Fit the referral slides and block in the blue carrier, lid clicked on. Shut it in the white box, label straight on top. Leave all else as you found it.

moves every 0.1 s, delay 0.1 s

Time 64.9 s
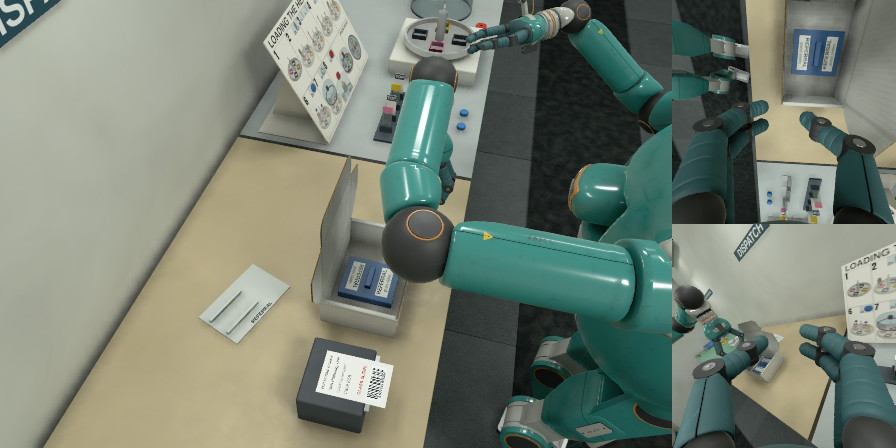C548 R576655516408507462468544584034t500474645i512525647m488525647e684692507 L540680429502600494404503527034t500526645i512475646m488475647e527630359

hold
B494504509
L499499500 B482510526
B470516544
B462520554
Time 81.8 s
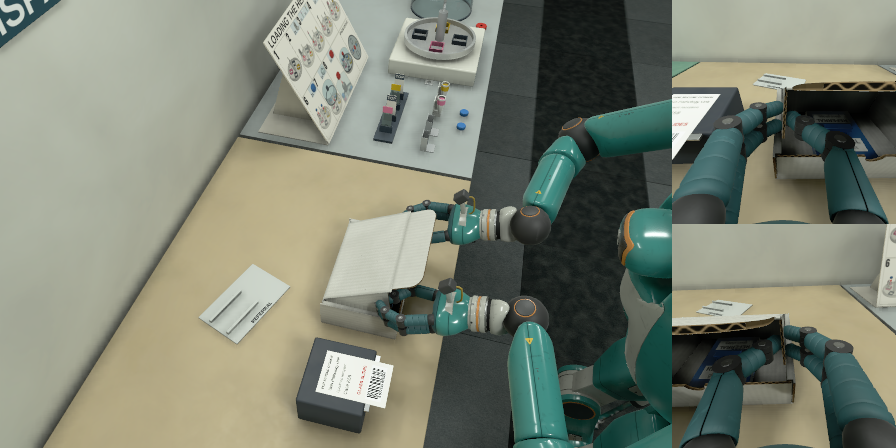C548 R536707437407526526526497596000t500491645i512506646m488507646e632692483 L525708388407525527528503596001t500509646i512491647m488491647e577692298

Lt500504500i500496500m500496500
Lt500504500i500496500m500496500
Li500497500
Ri500493496m500497499 Lm500498500
hold
L501500500t500502500i500498500m500498500
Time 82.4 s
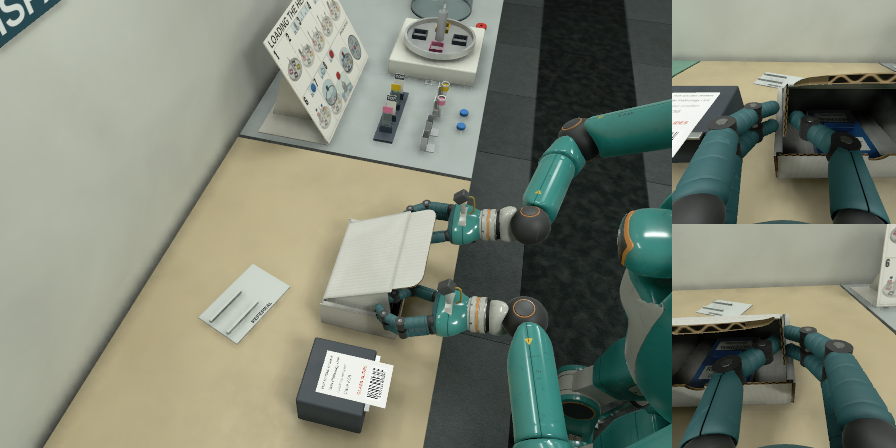C548 R536707437407526526526497596000t500491645i512506645m488507646e632692483 L524709388407526526528503596011t500515646i512487647m488486647e577692298

L511497496t500510500i500490500m500490500e510509496
L525493492500501500500t500518500i500482500m500482500e523519492
L530489488497504499500t500516500i500484500m500484500e527518485
L527486486494508499500e523510478
L517484485489514498500e513497470
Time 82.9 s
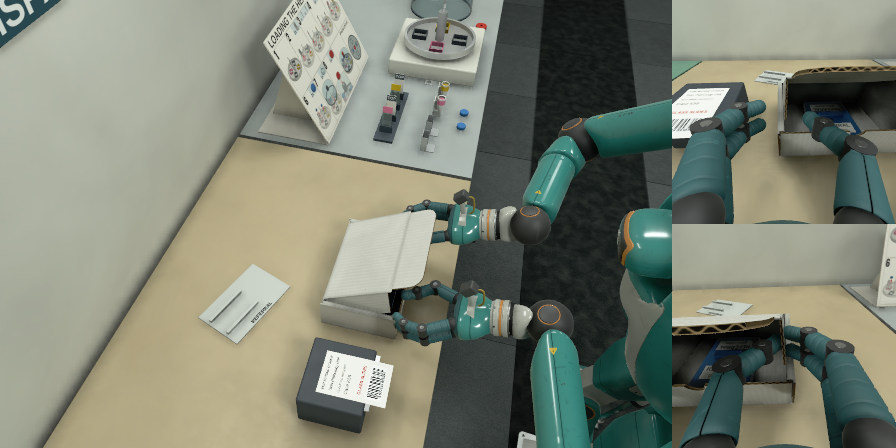C548 R536707437407526526526497596000t500491645i512506645m488507646e632692483 L534705384409528529532506595044t500531646i512471647m488470647e585698294

L508483485485519497500i500498500e497479464
L501480486483521497500e481458461
L497480487482522498500e473443463
L495481490480522499500
L494481494479522499500
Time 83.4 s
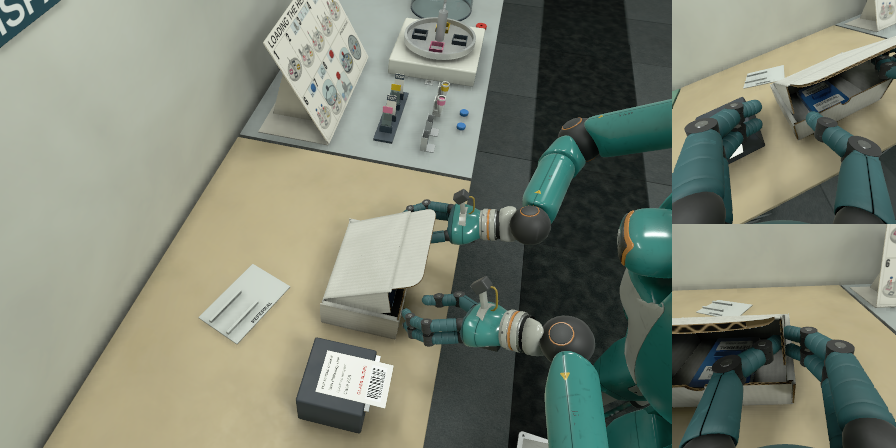C548 R536707437407526526526497596000t500491645i512506645m488507646e632692483 L538696377424543549563529572049t500534646i512468647m488468647e581683276

L496478502479520501500
L499477508478518502500
L502477514478516503500
L504475519477515503500e470461530
L509478527476514503500e467466546
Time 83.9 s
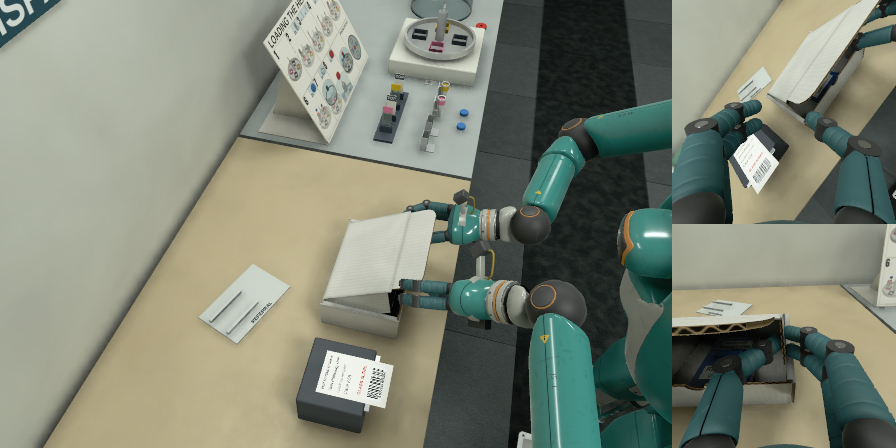C548 R536707437407526526526497596000t500491645i512506645m488507646e632692483 L537684380440562551580552530049t500534646i512468647m488468647e567655275

L511481535474513504500e467470562
L508489542474510503500
R500500501 L502495545474506502500e479473580
L492502540477503501500e489475571
L483505533482501501500e496483555
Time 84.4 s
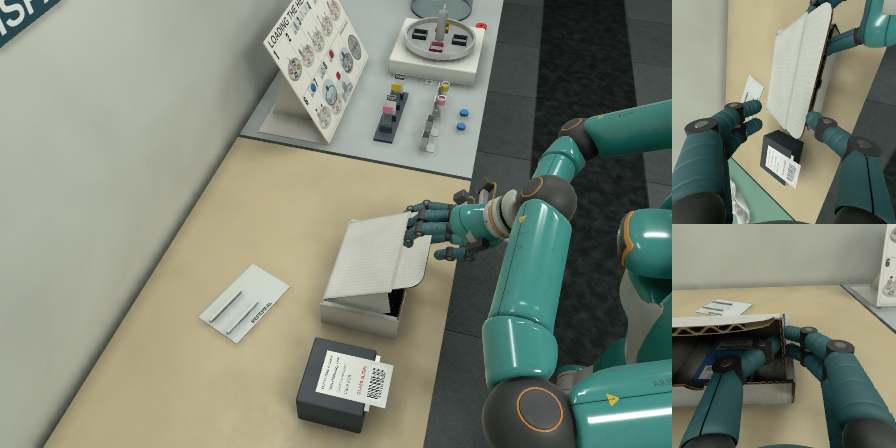C548 R536707437407526526526497596000t500491645i512506645m488507646e632692483 L540678400445579528579560488049t500534646i512468647m488468647e552640308

L481510521488500500500
L484512512494500500500
L490508505498500501500
L497504502
hold
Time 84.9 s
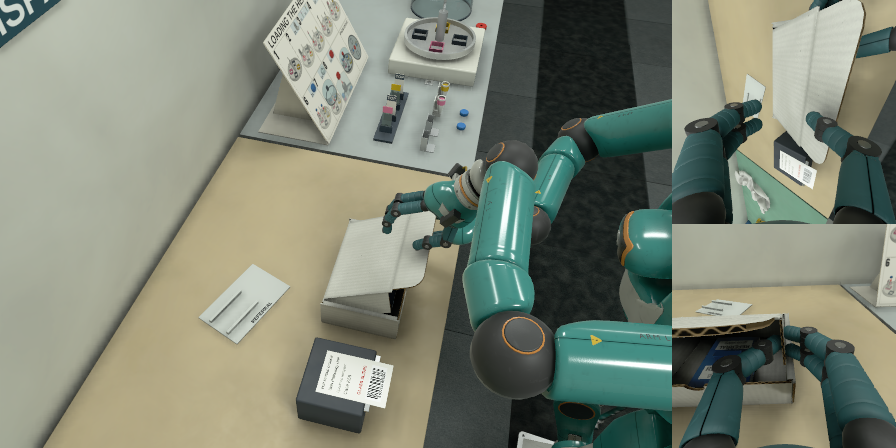C548 R536707437407526526526497596000t500491645i512506645m488507646e632692483 L532683407444582515579558478049t500534646i512468647m488468647e551636325

hold
Rt500506497i500493497m500498499
Rt500502499i500497499m500499500
Rt500499500i500501500m500501500
Rt500498500i500502500m500502500
Rt500497500i500503500m500503500
Rt500497500i500504500m500504500
Rt500497500m500504500
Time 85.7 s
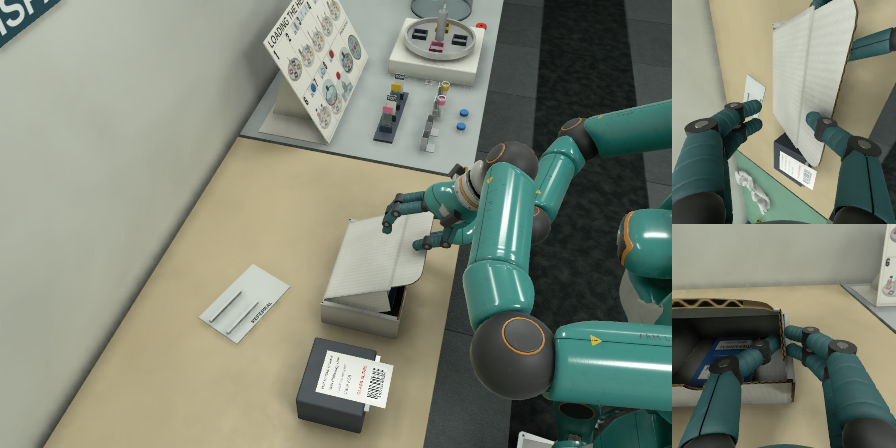C548 R536707437407526526526497596004t500488645i512509645m488510646e632692483 L532683408444582515579558478049t500533646i512468647m488468647e551637325

Ri500503501m500503500
Rt500498500i500504501m500504500
R510497496t500490500i500512501m500511500e510509495 L502504501
R523493493t500482500i500520501m500519500e522519491 L504508501
R529492496500500498500t500476500i500525500m500524500e528519494 L507511502
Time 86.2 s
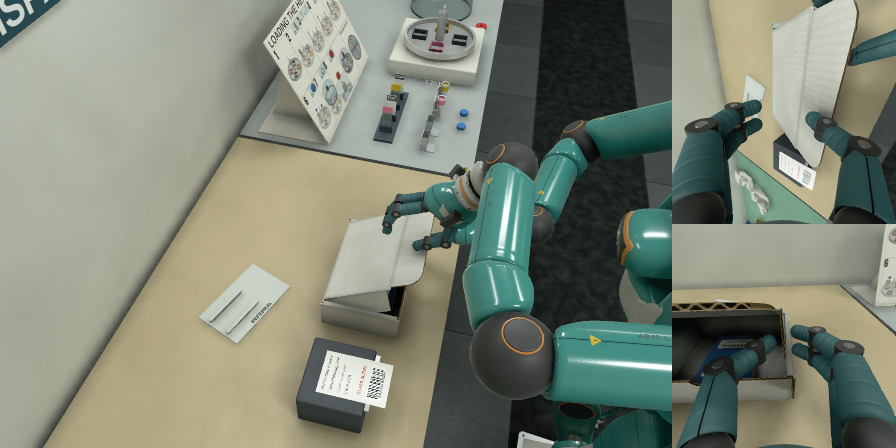C548 R539706436407526526526497596021t500480646i512518646m488519646e634694483 L533684408444582515579558479048t500533646i512468647m488468647e551637325

R527492503499499497500t500479500i500521500m500521500e527512500 L508512502t500501500
R516493515498496494500e526503509 L507511503t500502500
R505497527497494490500e524495517 L507512502
R495498533496494488500i500503500e518490518 L506511502
R490499532496494488500e508485519 L506509502t500503500
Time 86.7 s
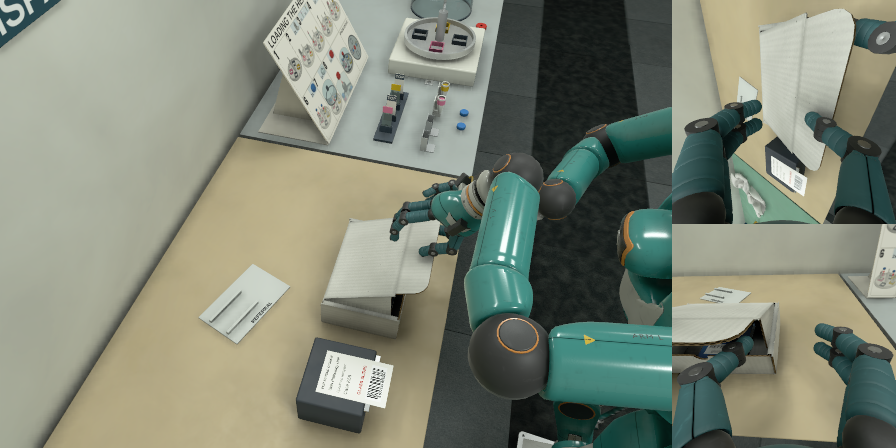C548 R547703443410538519520498598069t500456646i512542646m488542646e648698485 L536689409444582515579558478047t500532645i512468647m488468647e551640327

R480501529496494488500 L504506502
R469503526495494488500
R459502522495495489500 L499500500t500503500
R454503516495496489500e462475504
R449502507495496489500e453476495
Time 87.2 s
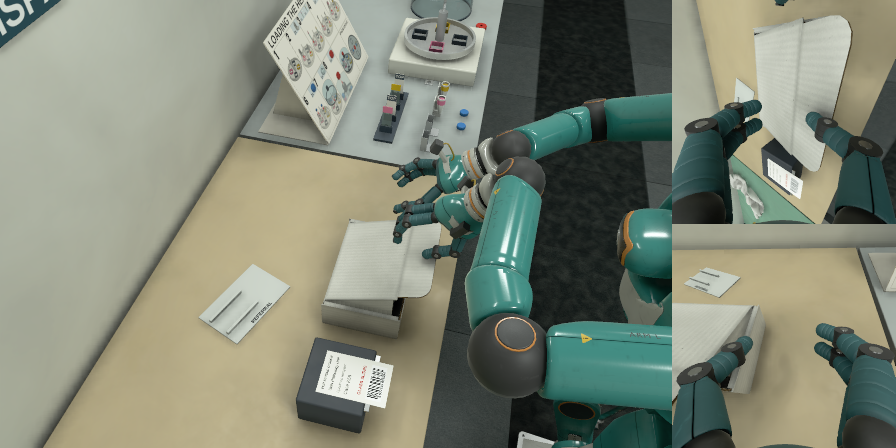C548 R532704457419558507510503599070t500456646i512543647m488543646e642687494 L538691409444582516579558478049t500533645i512468647m488468647e551642328

R445500500494497489500e448478486
R450499491493497489500
R458497485492496489500 Lt500502501
R467499478491495488500 L500500500
R473501471490494487500
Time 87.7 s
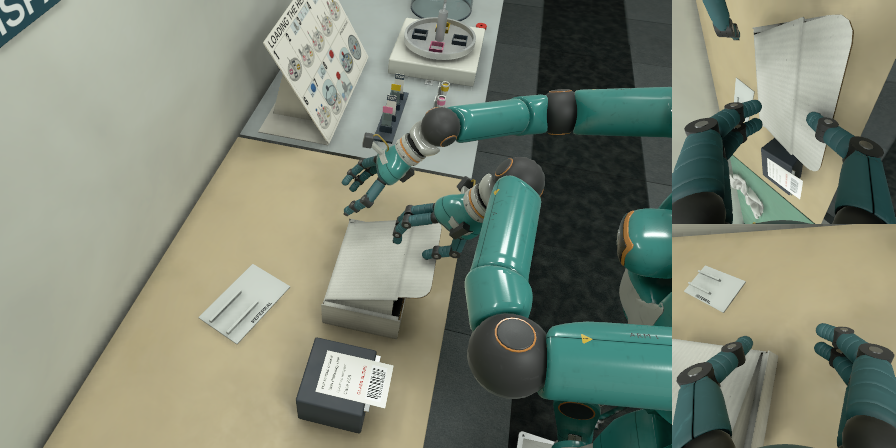C548 R507704453432573493505514599070t500456646i512543647m488543646e617676486 L538691409444582515579558478049t500534645i512468647m488468647e551642328

R479507464489493486500
R484513460489493486500
R486520465491494489500
R485525473495496494500
R487525483498499497500
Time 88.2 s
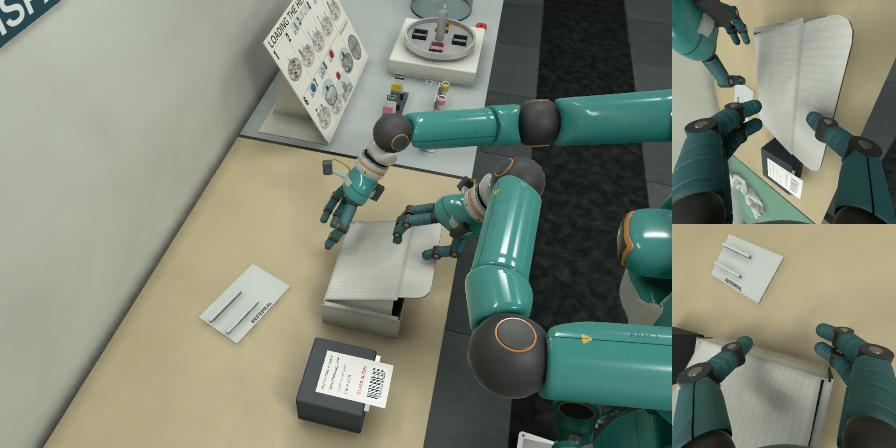C548 R497711434452583472499532595070t500456646i512543647m488543646e599669468 L538691409444582515579558478049t500534646i512468647m488468647e551642328

R490522489
R497516494
R504510495 Lt500501500
R506505497
hold
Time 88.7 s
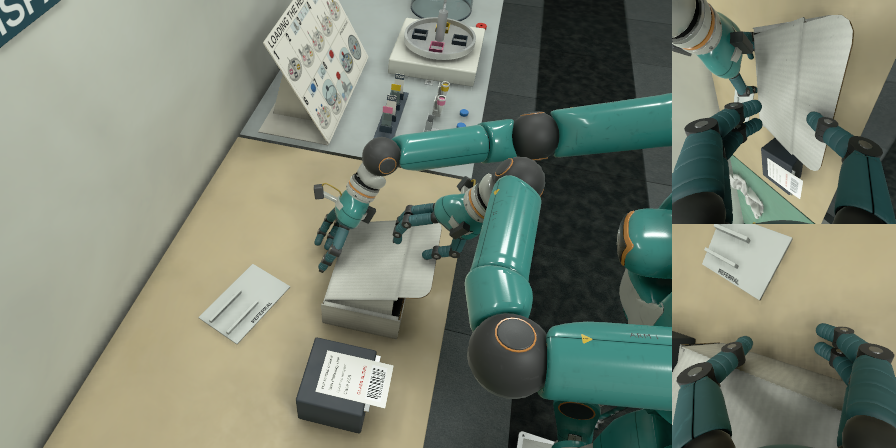C548 R496720428454584471499532595070t500456646i512543647m488543646e596670459 L538691409444582515579558478049t500534646i512468647m488468647e551642328

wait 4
Lt500501500
R499499500 Lt500500499
Lt500500499
Lt500500501
Lt500500501
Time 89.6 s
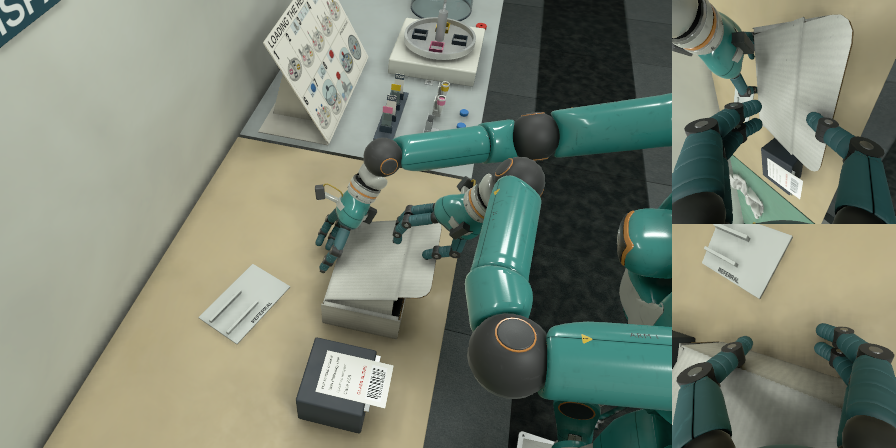C548 R496720428454584471499532595070t500456646i512543647m488543646e596671459 L538691409444582515579558478049t500534645i512468647m488468647e551642328

hold
L504508499500499500500
L509518499500498501500
R500501500 L510525499500498502500t500501500
L508526498501499503500
L506525498501500503500t500502500
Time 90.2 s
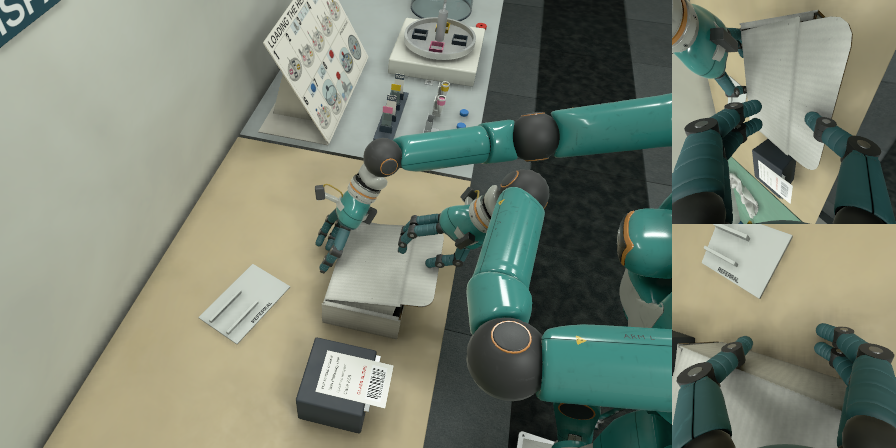C548 R496720428454584471499532595070t500456646i512543647m488543646e596671459 L541699409442580514578560480047t500532645i512468647m488468647e552646329

L505525498501500502500t500503500e503513501
L503523499501500503500
L501520500501500504500t500504500
L499518501501500504500
L496516501501500503500t500506501
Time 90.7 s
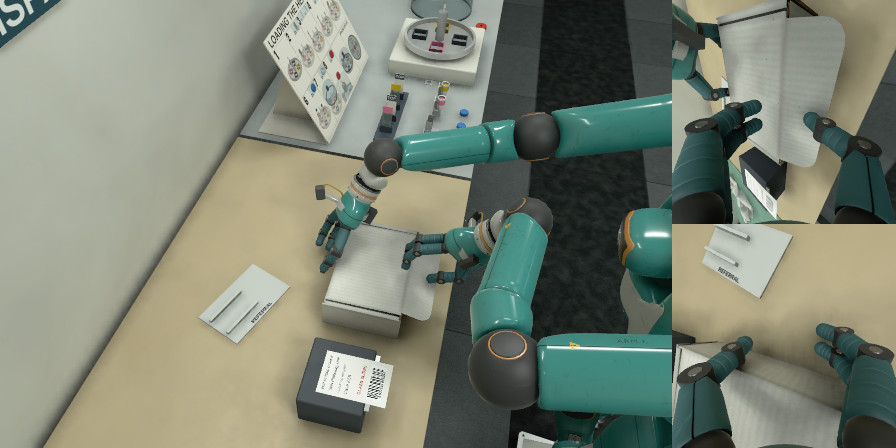C548 R496720428454584471499532595070t500456646i512543647m488543646e596670459 L543710408438577516574564481046t500531644i512468647m488468647e553653329

L495512501501500503500t500506502
L496508501t500506502
L501500500t500506502
L507492498t500506502
L515485497e498493504
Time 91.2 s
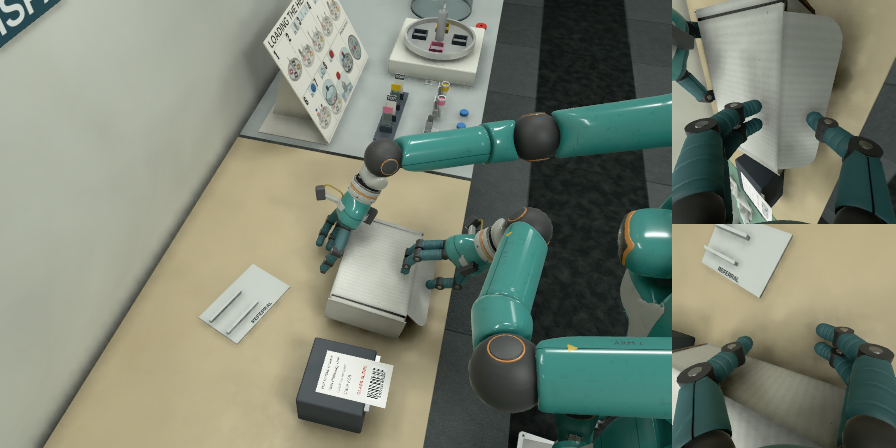C548 R496720428454584471499532595070t500456646i512543647m488543646e596671459 L543712408436575517572566482050t500535646i512468647m488468647e554656330

L522482497e499492508
L527481498t500499500
L529480499t500497499
L528482500t500496499e502494516
L525484500e501483518
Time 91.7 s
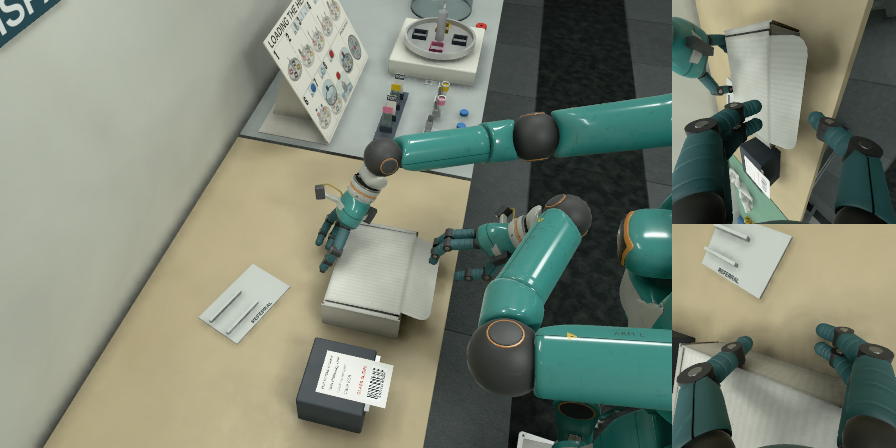C548 R496720428454584471499532595070t500456646i512543647m488543646e596671459 L556703407435574517572567482051t500536646i512468647m488468647e554653333

L517490500e500483514
L507496499
hold
L499500500
hold
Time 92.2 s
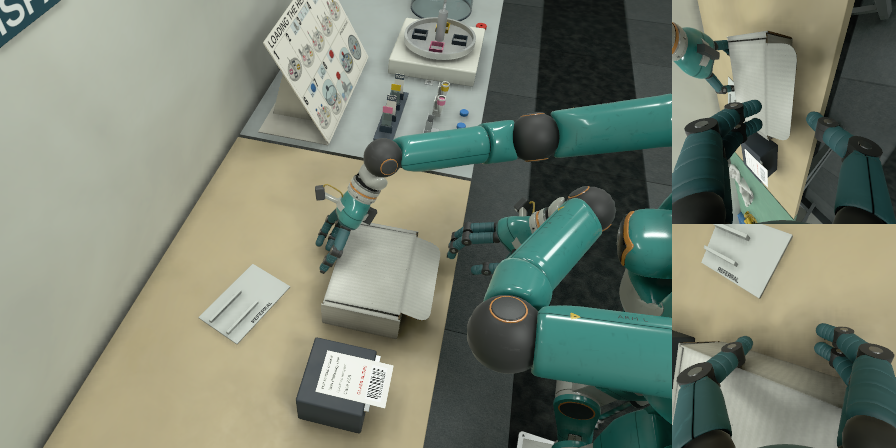C548 R496720428454584471499532595070t500456646i512543647m488543646e596671459 L562699407435574517572567482049t500534646i512468647m488468647e554648338

hold
hold
L490508500
L480516499
L474520498
L474519499
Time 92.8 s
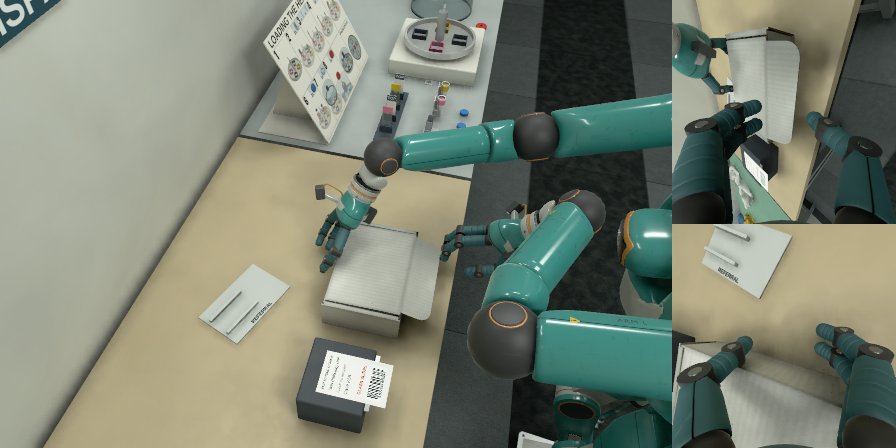C548 R496720428454584471499532595070t500456646i512543647m488543646e596671459 L558703407435574516572567482049t500534646i512468647m488468647e554649336

L479515500
L485510501e499500495
L489506501e500498498
L490504502
L490502503
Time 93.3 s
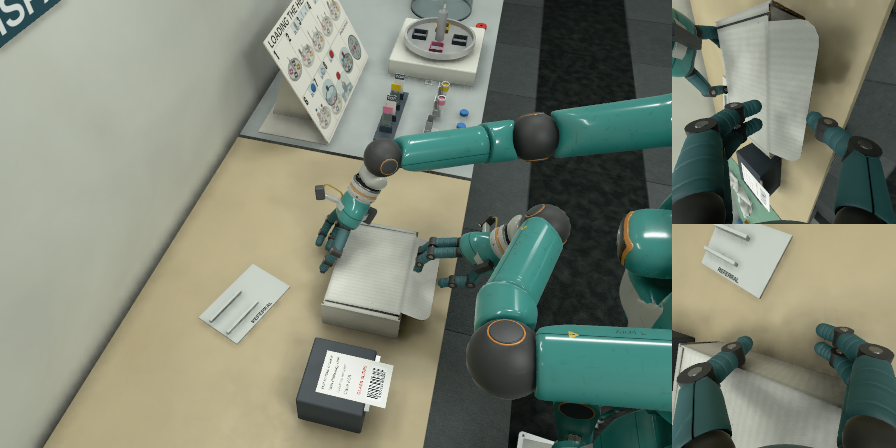C548 R496720428454584471499532595070t500456646i512543647m488543646e596671459 L547710407435574516572567482049t500534646i512468647m488468647e553651332

L490499502
L491493502
L491488503
L490485503t500497499
L488485504t500495499
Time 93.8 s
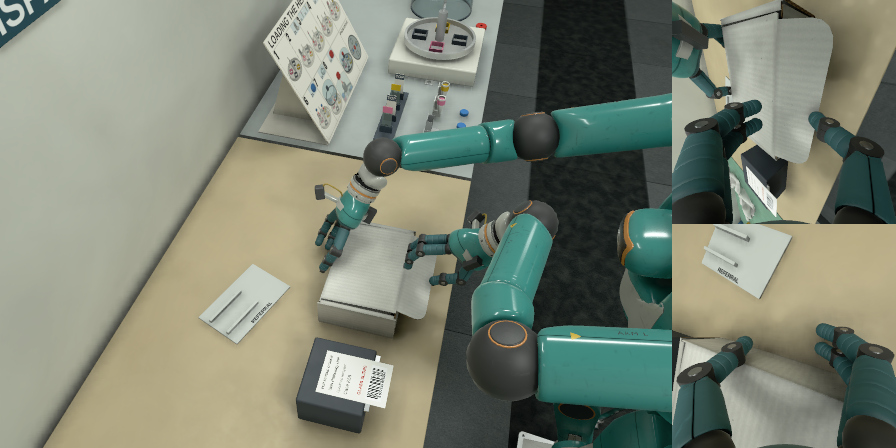C548 R495720429454584471499532595070t500456646i512543647m488543646e596670459 L543708408436575516573566482052t500537646i512468647m488468647e553649331

L486486504t500493499
L484487505t500491499
L482490505t500490499e499491500
L480495505t500489499e499493501
L480501505t500489499
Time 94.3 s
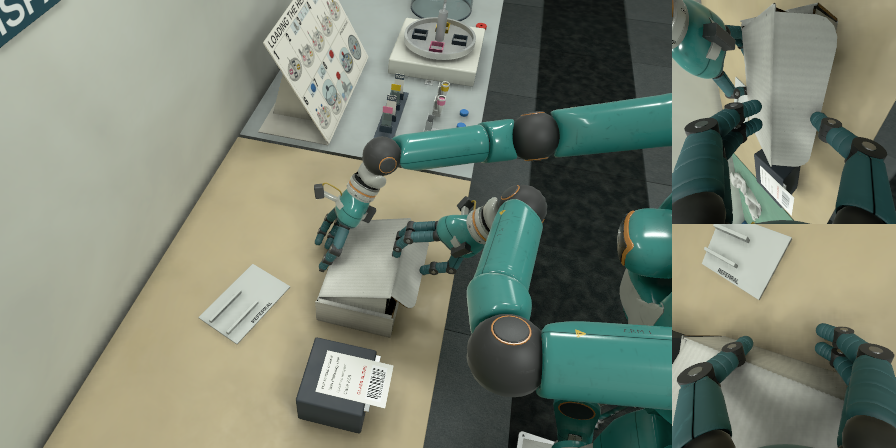C548 R495720429454584471499532595070t500456646i512543647m488543646e596670459 L537702410436575516573566481053t500538645i512468647m488468647e552645330

L481505505500499500500
L485505504499499495500
Rm500499501 L490503502497500489500
L494503501496500485500t500497500
L495505501496500484500t500498500
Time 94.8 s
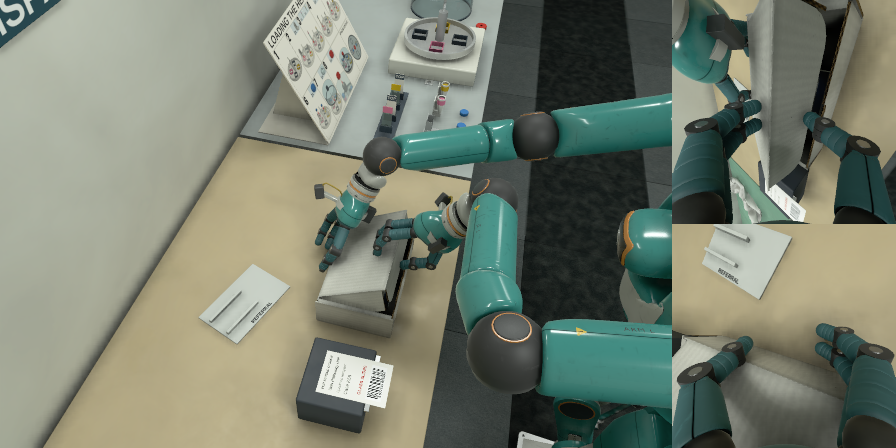C548 R495719429454584471499532595070t500456646i512543647m488543647e596670459 L529703411442580514578559481046t500530645i512468647m488467647e552644330

L497508501496500483500t500498500
L498509501496500483500t500500499i500499500m500499500
Rm500499500 L501509500496500484500e501500507
L504508499497500485500t500501500i500497500m500497500
Rt500499499 L505509499497500488500t500503500i500496500m500497500
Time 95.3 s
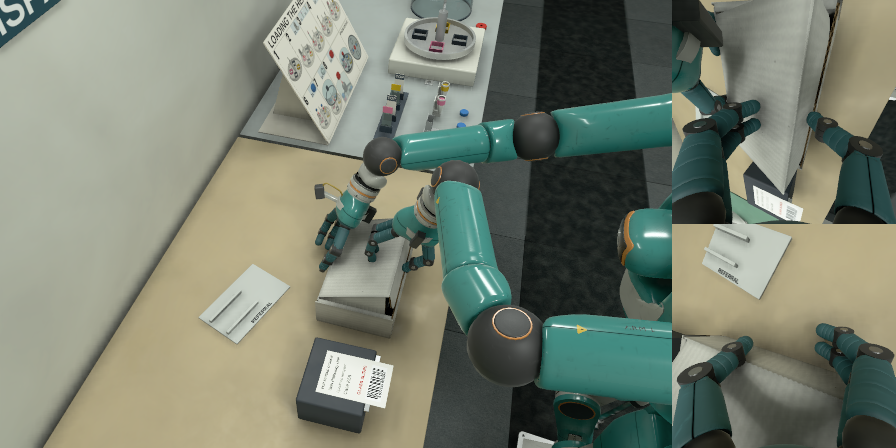C548 R495720429454584471499532595070t500456646i512543647m488543647e596670459 L529706412468594508592533478051t500533645i512466646m488465647e552644333

L507513498497501491500t500505500i500496500m500497500
Rm500499499 L506516499498501494500t500506500i500495500m500497500
Rt500499500 L505515499
L504511499
hold
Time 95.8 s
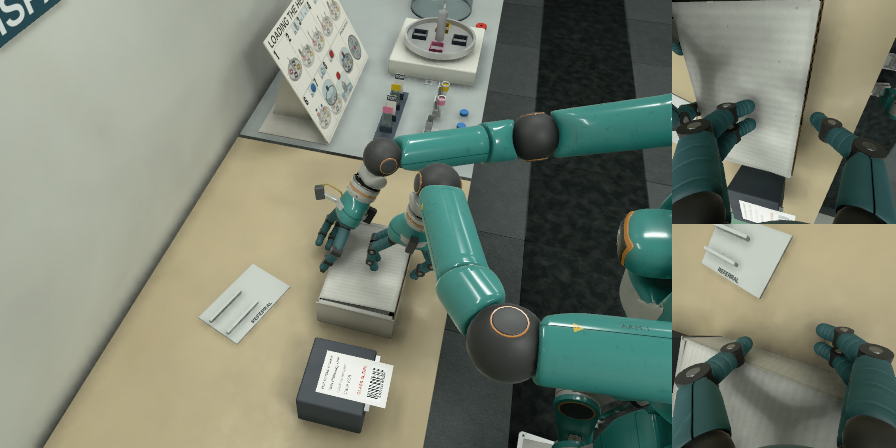C548 R496720428454584471499532595069t500456645i512543647m488542646e596671459 L531712411481598505595520476062t500539645i512460646m488460646e553647334

Rt500499501m500501500
Li500501500
Lm500502501
Li500502501
R501499501t500504500i500496500m500496500 L501501500t500496500i500504500m500505500
R504490505t500505500i500495500m500495500 L501491499t500488500i500512500m500512500
R509478509i500495500m500495500e507496520 L500480494500499500500t500488500i500512500m500512500
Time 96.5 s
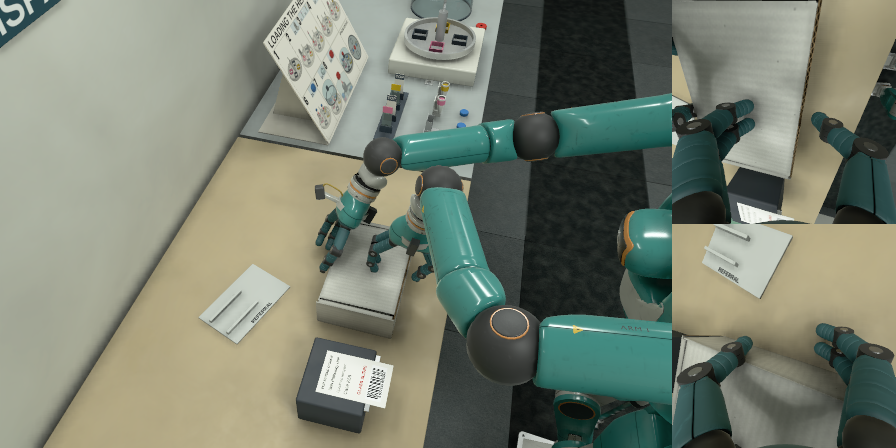C548 R496719428454584471499532595069t500456646i512542647m488542646e596671459 L532712411481598505595520476062t500539645i512460647m488459647e553647334

R517466513501497502500t500505500i500495500m500495500e513495531 L497476477501498504500t500488500i500512500m500512500
R525464513502492503500t500505500i500495500m500495500e518497534 L495482458501498507500t500495500i500512500m500512500
R523473510504487505500t500505500i500495500m500495500e517499529 L494490443501498510500t500495500i500505500m500505500
R516480506505484507500t500505500i500495500m500495500 L496493437502498512500t500496500i500505500m500505500
R513488504506481508500t500505500i500495500m500495500 L498495435504498516500t500497499i500502499m500502499
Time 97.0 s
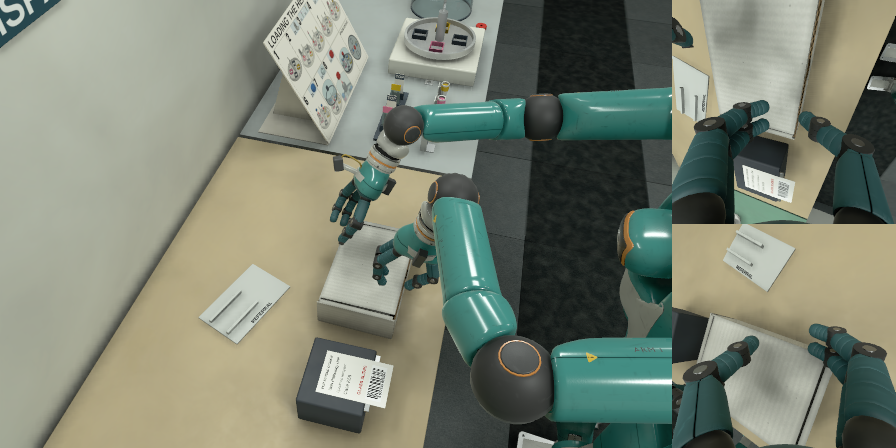C548 R505704434453582469488529595054t500464646i512535647m488534646e603669474 L530703395471596506593530479031t500525645i512477647m488477647e551641317

R512489504507478509500t500505500i500495500m500495500 L500495436504498519500t500489497i500509498m500509498e515492431
R512490505507475510500t500506500i500495500m500495500 L503495436504500520500t500497500i500502500m500502500e522492432
R512490505507474511500t500506500i500495500m500495500 L505495438504502520500t500492498i500506499m500506499e529493434
R512492505508474511500t500506500i500495500m500495500 L506497447504503517500t500505502i500498501m500498501e531495442
R511489504509473511500t500506500i500495500m500496500 L504497459503503513500e529494455
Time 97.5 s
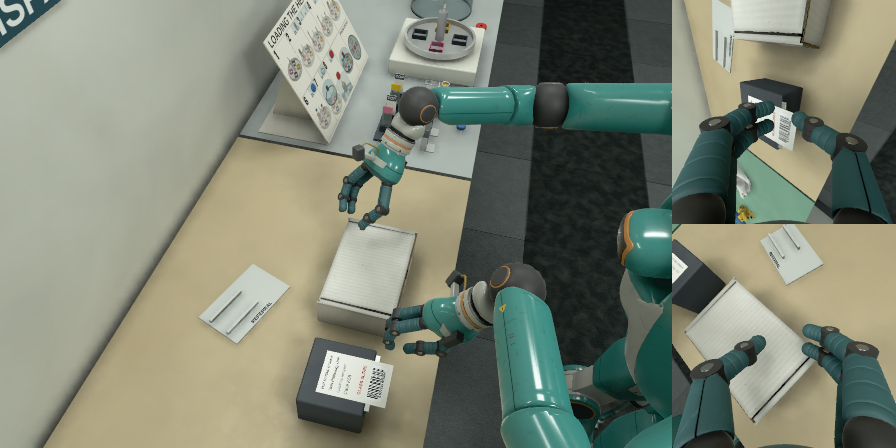C548 R511698436453579460446511584038t500472646i512528647m488527646e608669482 L530700361441580512578560483017t500516644i512482646m488482646e561638280

R512491505508473511500t500506500i500495500m500496500 L498504476502502508500
R511490505508474511500t500506500i500495500m500496500 L493507491
R511492505508474510500t500506500i500495500m500496500 L494507499
R510491504508475510500t500506500i500495500m500496500
R510492504507478510500t500506500i500495500m500496500
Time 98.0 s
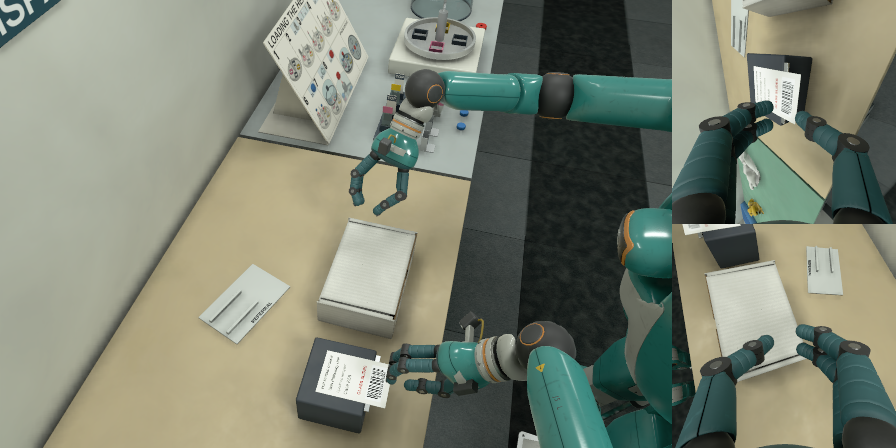C548 R518693439459577450414486549022t500481646i512520647m488521646e611666487 L529701349431571517569571484024t500521646i512480646m488480646e570637268

R509494503506481508500t500506500i500495500m500496500
R507499503505484507500t500505500i500495500m500496500
R505503502504486506500i500495500m500496500 L499500500
R504504501502492503500i500495500m500496500
R501501500501497501500m500496500
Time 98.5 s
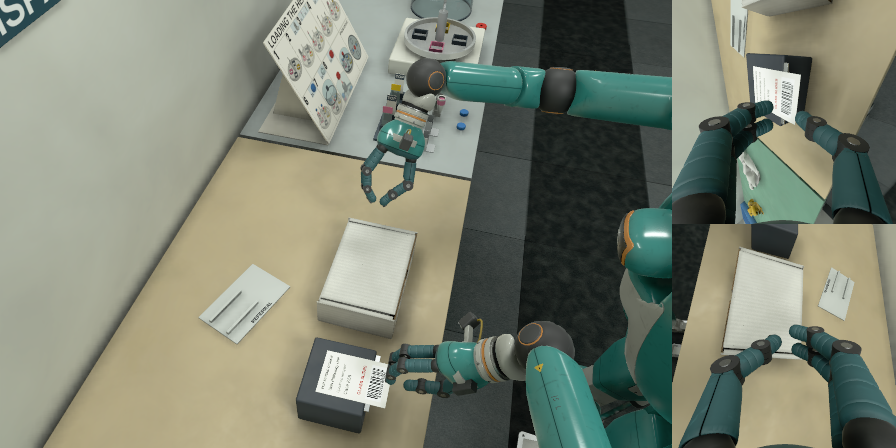C548 R522691440466577446406469515008t500489646i512513647m488515646e613665489 L529701349431571517569571484024t500521646i512480646m488480646e570637268

R500500500m500496500
hold
Rm500498500
L500500500500501500500
hold
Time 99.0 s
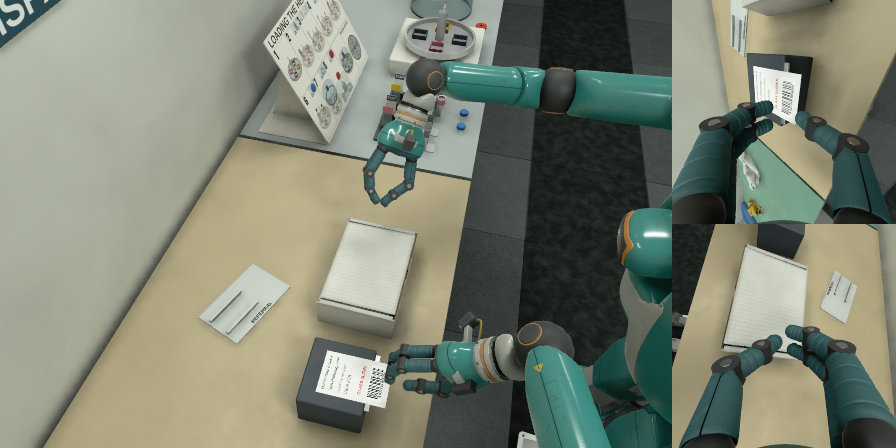C548 R522691440466577445406468512003t500490646i512510647m488510646e613665489 L529701349431571517569571484024t500521646i512480646m488480646e570637268

hold
L497508502
L494515504
L491518504
L491517504
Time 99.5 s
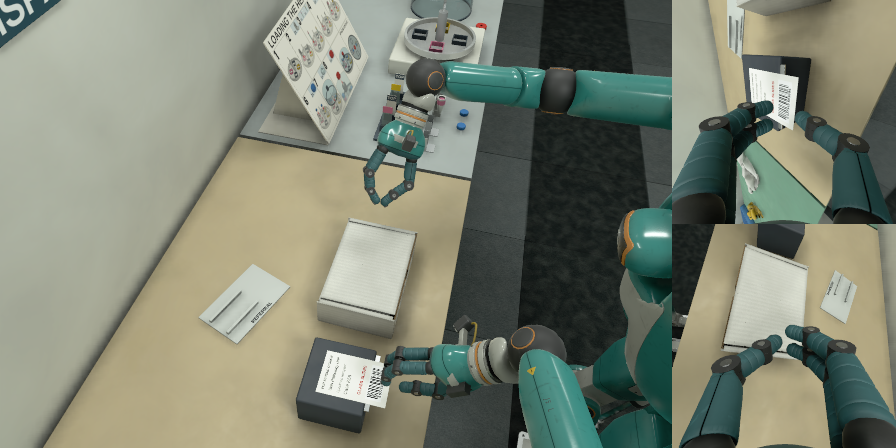C548 R522691440466577445406468512003t500490646i512510647m488510646e613665489 L527705350432571518569571483024t500521646i512480646m488480646e569639269

L491513503
L491508503
L491505502
L492504502t500497500i500502500m500502500
Lt500496499
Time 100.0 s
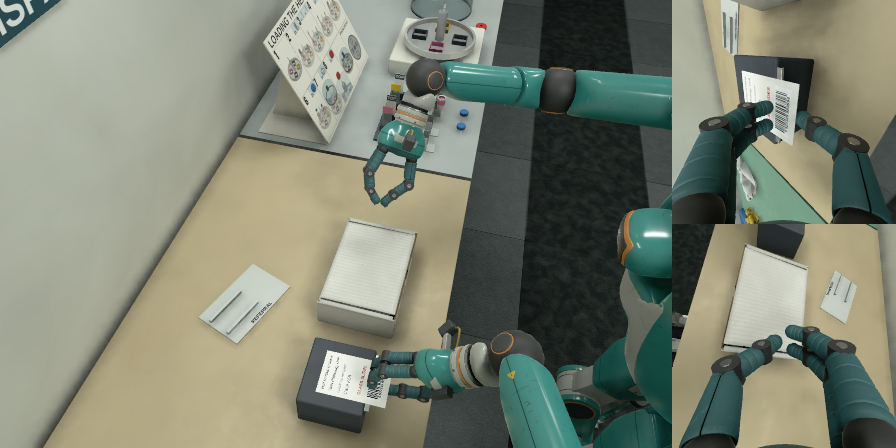C548 R522691440466577445406468512003t500490646i512510647m488510646e613665489 L522710352432571517569571483024t500521646i512480646m488480646e568644271

L500500500t500496500i500503500m500503500
L502499500t500498500i500501500m500501500
L503499499t500495499i500504499m500503499
Lt500496500i500505500m500505500
L502499499t500496500m500504500
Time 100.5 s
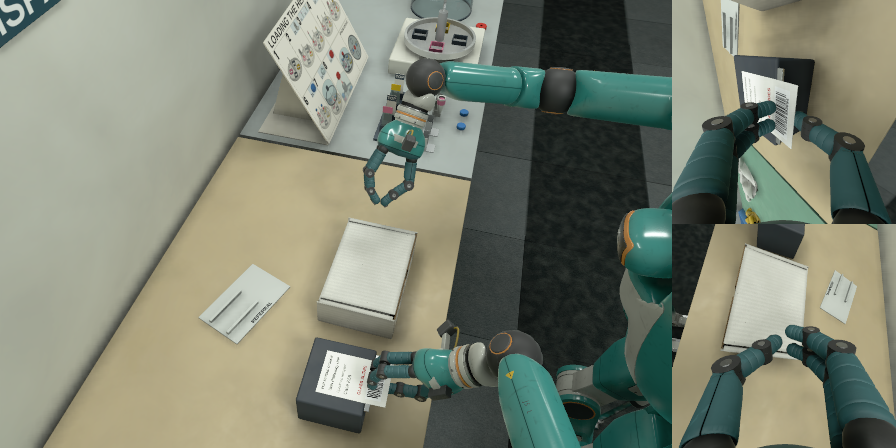C548 R522691440466577445406468512003t500490646i512510647m488510646e613665489 L522710352432571518569571483014t500515645i512484646m488484646e568644271

L502499500t500496501i500504501m500504501
L502500500t500496500i500504500m500504500
L502500499t500495500i500505500m500505500
Lt500495500i500505500m500505500
Lt500495500i500501500m500505500
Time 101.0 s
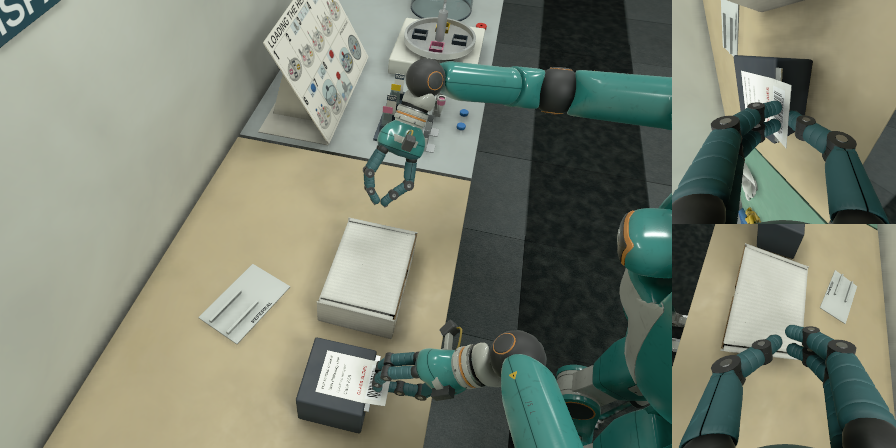C548 R522691440466577445406468512003t500490646i512510647m488510646e613665489 L523710351431571518569571483003t500509646i512490647m488490647e568644271

Lt500498499i500502499m500502499
Lt500495496i500505497m500504497
Lt500494496i500506497m500505497
Lt500494497i500507497m500506497
L501500500i500506498m500506498
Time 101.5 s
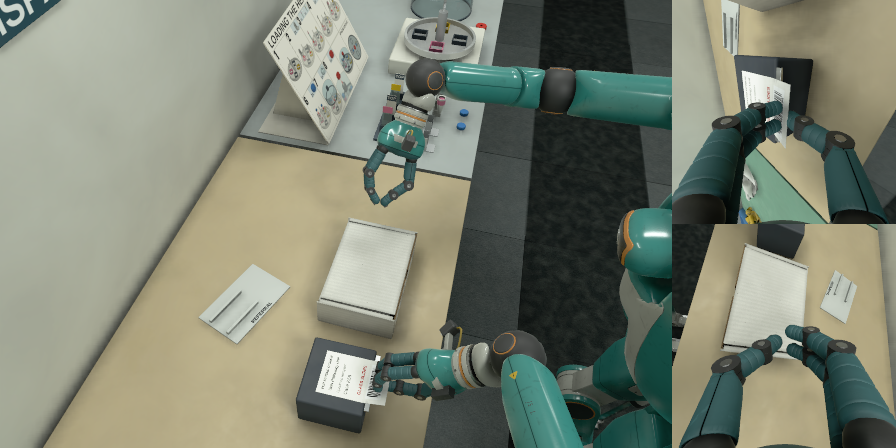C548 R522691440466577445406468512003t500490646i512510647m488510646e613665489 L523710351431571518569571483000t500508645i512491646m488490646e568644271

L501499500
L501493500e498492501
L501486500
L502478500
L501472500
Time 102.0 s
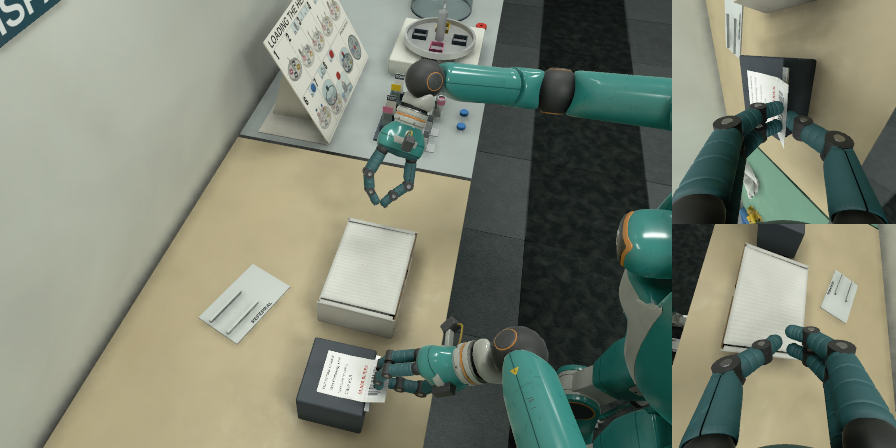C548 R522691440467577445406468512003t500490646i512510647m488510646e612665489 L523706351432571517569571483000t500506644i512492646m488492646e567641271

L500470501
L500469504500500501500
L501471517501500505500
L502476532503500509500e483503525
L504483548504500512500e474515542
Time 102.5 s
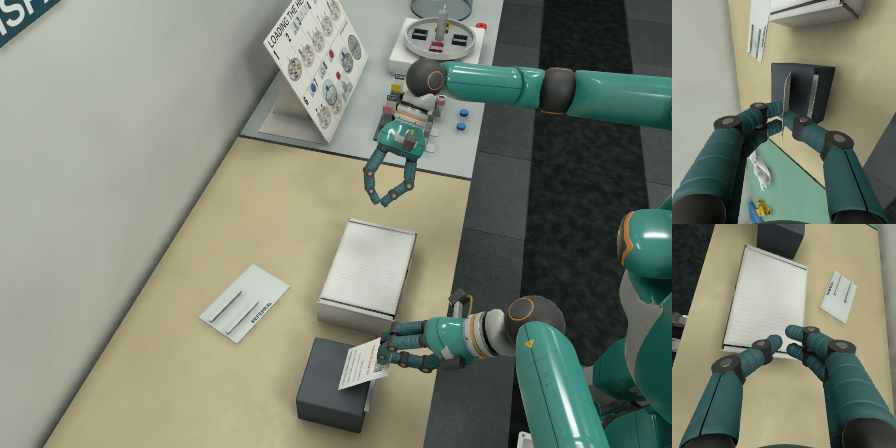C548 R523691440466577445406468512003t500490646i512510647m488510646e612665489 L524690356428567518565574484000t500506644i512493646m488492646e567634271

L506488559505501515500e472525556
L506494564505502516500e475529563
L505496565504502516500e482527566
L505500564503501515500e489525568
L505504563503500513500e495523567
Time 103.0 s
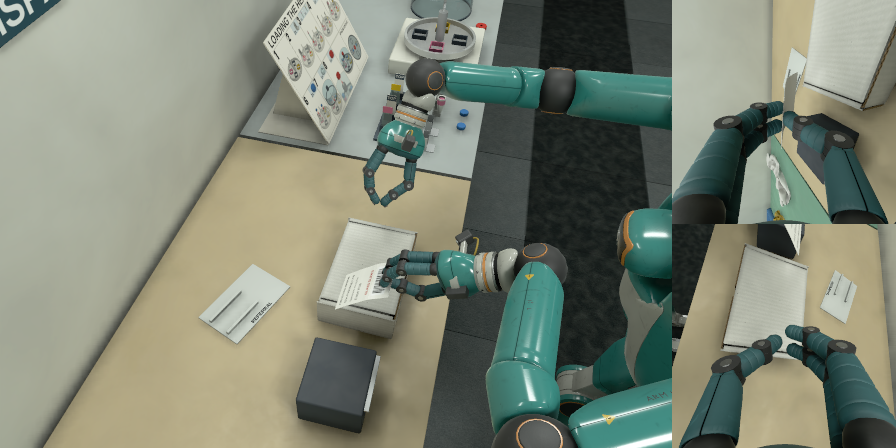C548 R522691440466577445406468512003t500490646i512510647m488510646e612665489 L525685388414544524542590489000t500506644i512493646m488492646e554646300

L506510555503499509500e501522560
L506513544502498506500e505519550
L504514528501498504500
L502514514
L501509505
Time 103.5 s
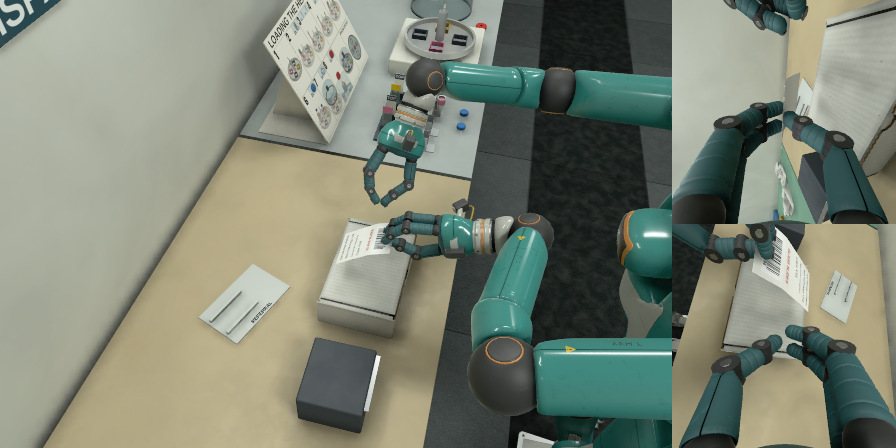C548 R522691440466577445406468512003t500490646i512510647m488510646e612665489 L527690411408531523530595493000t500506644i512493646m488492646e554657329

hold
hold
hold
hold
R494504497 L499506499500502500500
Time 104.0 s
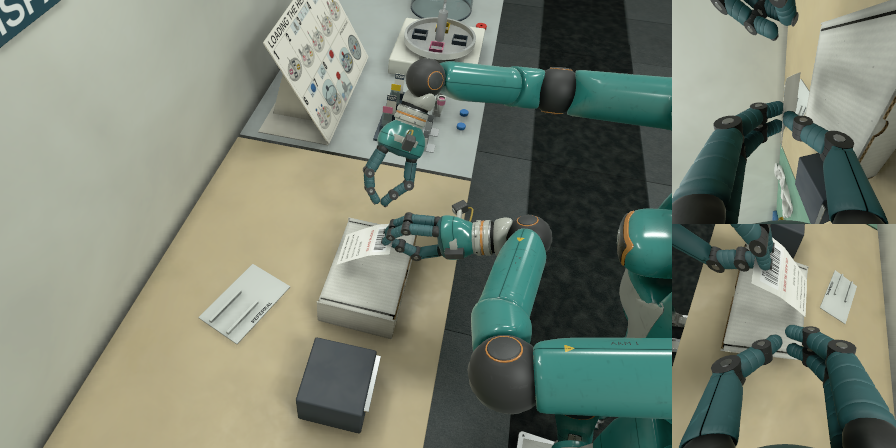C548 R522691440466577445406468512003t500490646i512510647m488510646e612665489 L527692412408531523530595493000t500506644i512493646m488492646e555658330

R488507494 L499512498500505500500
R486508492 L498515498500506500500
R486507491 L499514498500505500500
R487508488 L502512498500503499500e500501495
R489509485 L504511498499501498500
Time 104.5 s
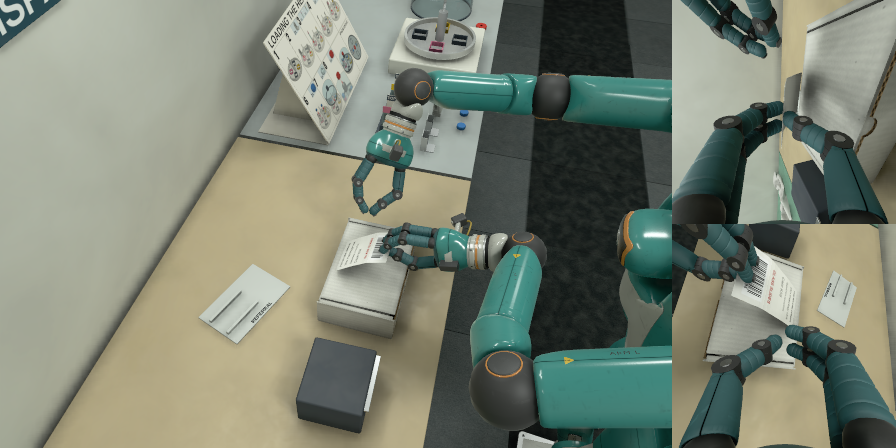C548 R516695436467577445406468512003t500490646i512510647m488510646e608665484 L527698411410531530529595490000t500506644i512493646m488492646e555660326

R489509483 L505510498499500497500
R490510482 L505511499499500496500
R491511480 L504511499498500496500
R493512479 L503510499498500495500
R494514479 L502509499498500494500
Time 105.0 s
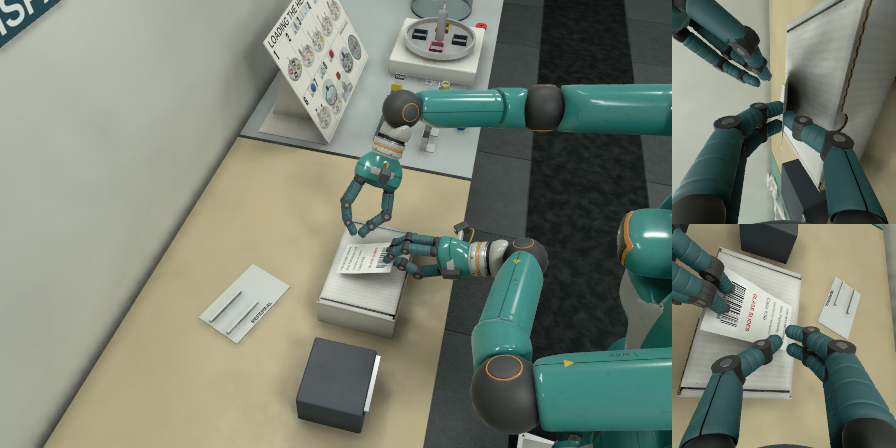C548 R511700427467577445406468512003t500490646i512510647m488510646e603667476 L529704410412537529535593488000t500506644i512493646m488492646e555662326

R494515481 L501508499498500494500
R495516485 L501507500499500496500
R497516490 L500505500499500497500t500497499i500505498
R499515495 L500503500
R500512499
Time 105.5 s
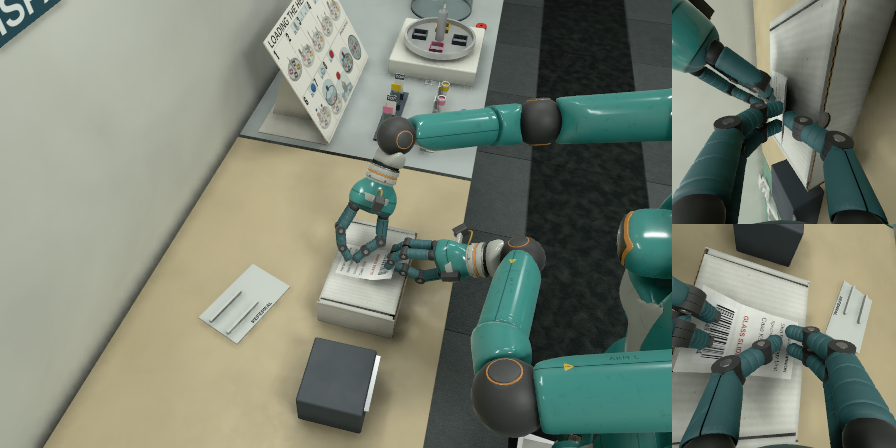C548 R509708419467577445406468512003t500490646i512510647m488510646e600670470 L530708410415545529543589486000t500506644i512493646m488492646e556663325

R500510501
R500508501t500497501
hold
Rt500496501
hold
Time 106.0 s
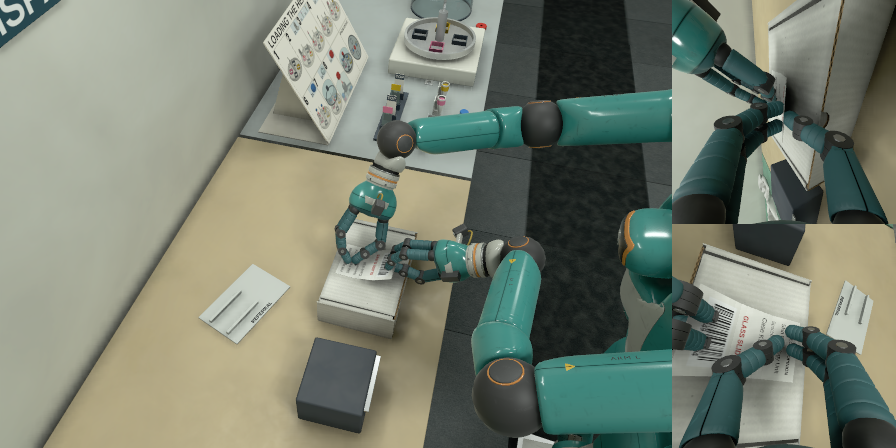C548 R509709418466576445406467512001t500492644i512510647m488510646e601671469 L530708410415545528543589486000t500507645i512493646m488493646e556663325

Rt500495502m500500501
hold
Rt500495503
Rt500494503 L498499501
hold
